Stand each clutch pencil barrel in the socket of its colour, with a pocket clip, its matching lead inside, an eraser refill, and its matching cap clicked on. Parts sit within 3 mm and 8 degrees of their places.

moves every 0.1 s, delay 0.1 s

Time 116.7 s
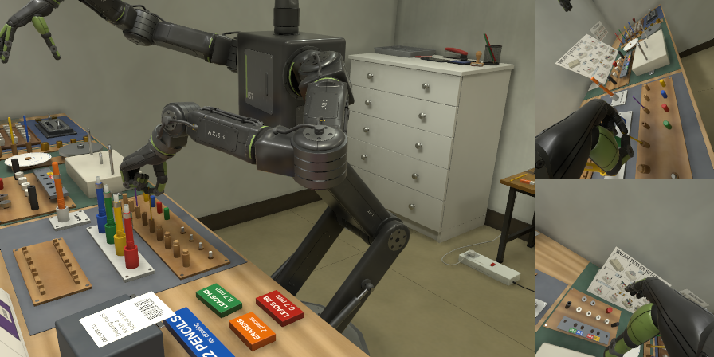C521 R355538557501600500411501455096t515488623i521606624m504606625r487607622l472604602e406525629 L435604498494600503590507457000t518464606i519450608m507457570r491460563l479461556e523563444

L501478501
L500473499
L495470488
L490468475
L487467466
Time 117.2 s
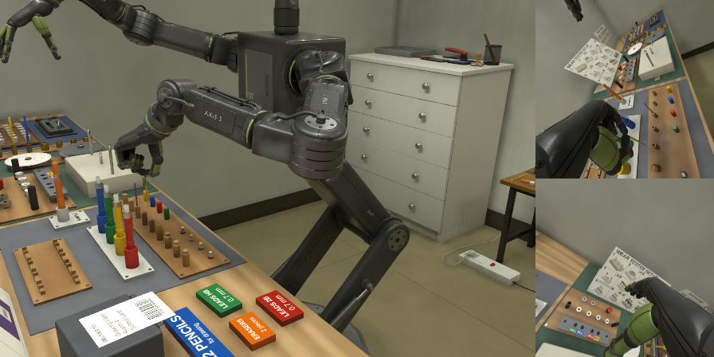C521 R355538557501600500411501455096t515488623i521606624m504606625r487607622l472604602e406525629 L433592494493600503590507457000t518464606i519450608m507457570r491460563l479461556e522558443

L485466463
L485468464
L487471468
L491482477
L495493487
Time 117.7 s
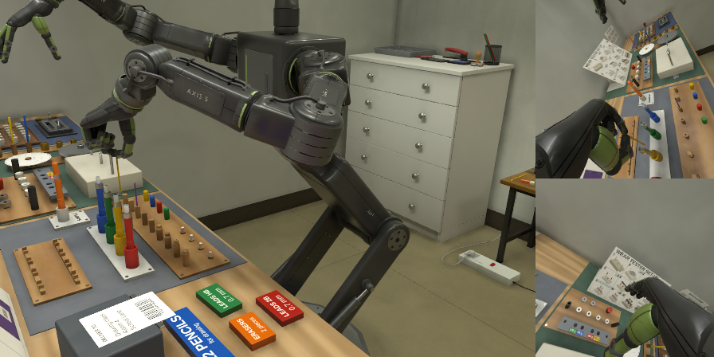C521 R355538556501600500411501455096t515488623i521606624m504606625r487607622l472604602e406525629 L426576475494600503590507457000t518464606i519450608m507457570r491460563l479461556e519552442

L498498495
hold
hold
L501499501
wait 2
L501501500
L502503501
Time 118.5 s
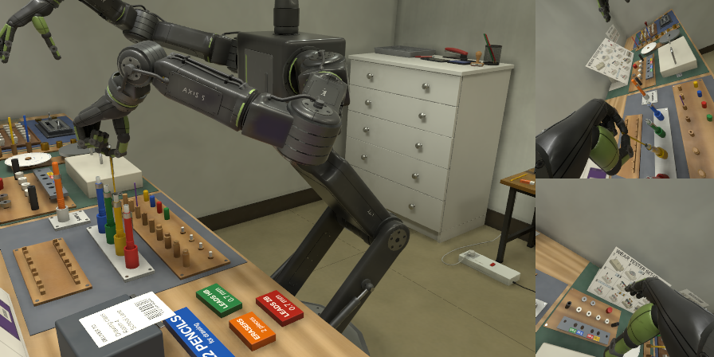C521 R355538557501600500411501455096t515488623i521606624m504606625r487607622l472604602e406525629 L424575473494600503590507457000t518464606i519450608m507457570r491460563l479461556e519552443

L502504501
L501505501
L501507501
L501510501
L501515500501500501500
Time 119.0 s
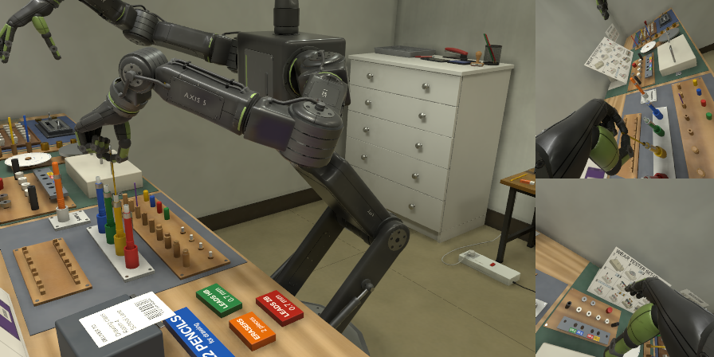C521 R355538556501600500411501455096t515488623i521606624m504606625r487607622l472604602e406525629 L425578473494600503590507457000t518464606i519450608m507457570r491460563l479461556e519553443

L501519500e505506500
L501524500e505506500
L501527500
L501523500
L500515501
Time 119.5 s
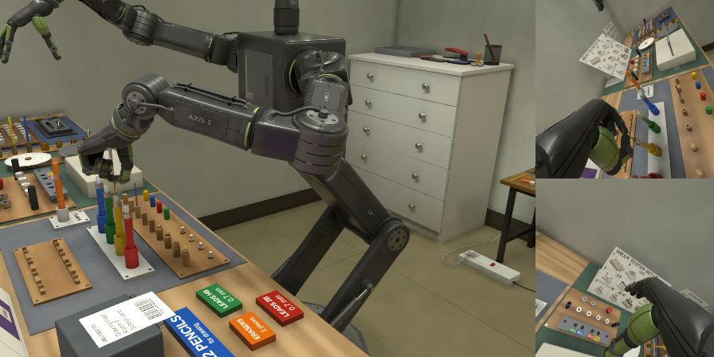C521 R355538556501600500411501455096t515488623i521606624m504606625r487607622l472604602e406525629 L425590473493600504590508458000t518464606i519450608m507457570r491460563l479461556e522557443

L500507501
hold
hold
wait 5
L501498501t500499500i500501500
L501496501t500501500i500501500
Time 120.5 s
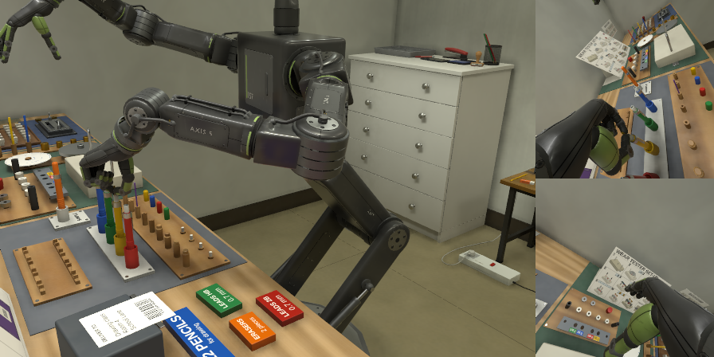C521 R355538556501600500411501455096t515488623i521606624m504606625r487607622l472604602e406525629 L425594473493600504590508458000t518464606i519450608m507457570r491460563l479461556e523558443

L501492501t500502500i500498500
L502491502t500504500i499496500
L511498509500501501500t500509500i498485500m500500501r500500501l500500501
L521508518500502502500t500509501i498486500m500500502r500500502l500500502
L530517524501503502500t500503500m500500502
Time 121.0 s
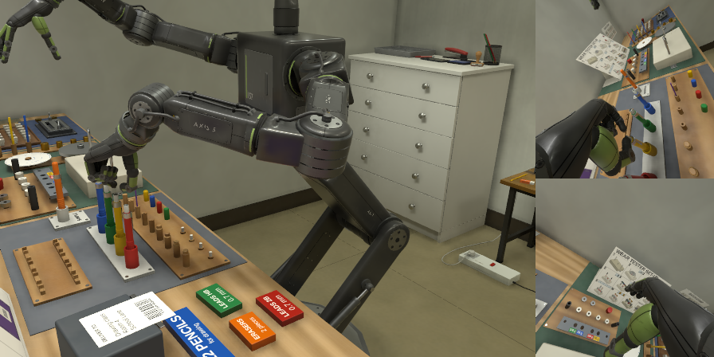C521 R355538556501600500411501455096t515488623i521606624m504606625r487607622l472604602e406525629 L428593475492600504590509457008t517472607i518440608m507457571r491460563l479461557e524558443

L534522528502503502500t500499500m500500502r500500502l500500502
L536524530501503502500m500500502
L535525530501503502500
L533527528501503502500t500499500i500501500
L530530525501503502500
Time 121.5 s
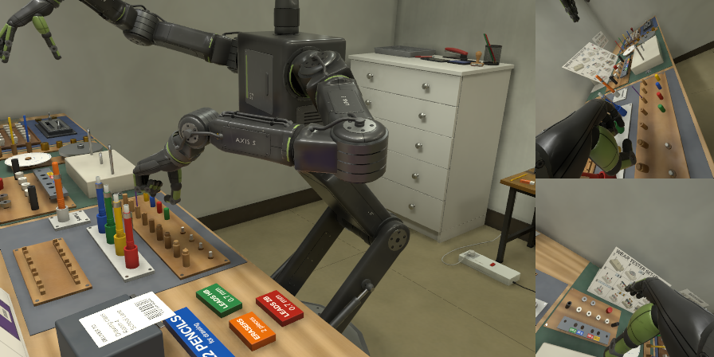C521 R355538557501600500411501455096t515488623i521606624m504606625r487607622l472604602e406525629 L445605491488599507587514452012t517472607i517434608m507457574r491460566l479461559e539560443

L521534517
L510535508501501500500
L502527503
L500517501
L501508501
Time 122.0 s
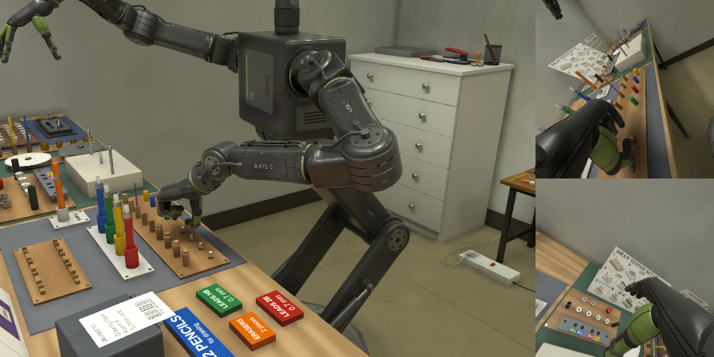C521 R355538556501600500411501455096t515488623i521606624m504606625r487607622l472604602e406525628 L453622497487599508585516450011t518472607i517435608m507457574r491460566l479461559e545564444

hold
hold
hold
hold
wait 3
L500502500t500496500i501505500e497498499
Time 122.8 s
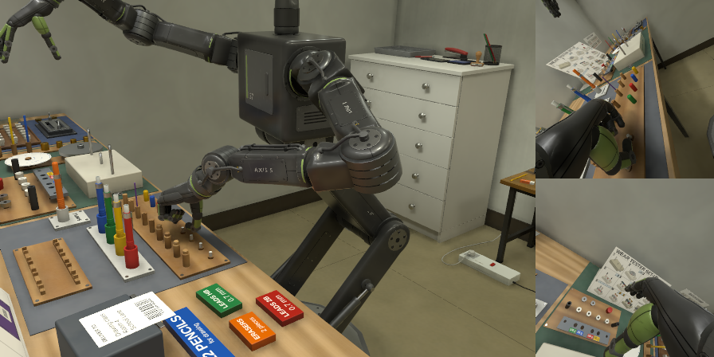C521 R355538556501600500411501455096t515488623i521606624m504606625r487607622l472604602e406525628 L453623497487599508585516450011t518472607i517435608m507457574r491460566l479461559e545564445

L499505500
L499506500t500496500i501506500
L500506501i500506500
Lt500498500i500505500
Lt500498500i501506500
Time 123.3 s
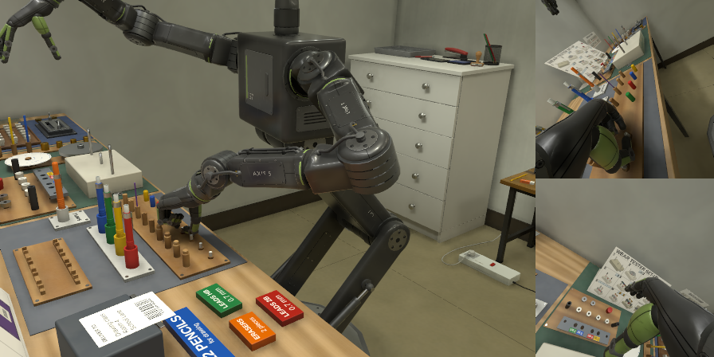C521 R355538556501600500411501455096t515488623i521606624m504606625r487607622l472604602e406525628 L452626497487599508585516450003t518467607i518441608m507457574r491460566l479461559e544565445

Lt500497499i501506499
Lt500497499
Lt500500499i500501499
Li500501499m500500499r499500499l500500499
Lm500500498r499499498l500500498
